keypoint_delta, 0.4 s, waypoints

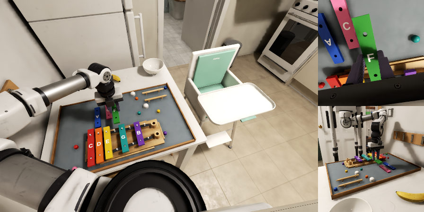R -221 550 410, -1 100 0, 95 1 30, 27. Base. Camera 646, 0 79 62, 100 0 0

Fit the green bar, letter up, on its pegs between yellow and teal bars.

R517492391527501506476501490 B500500500
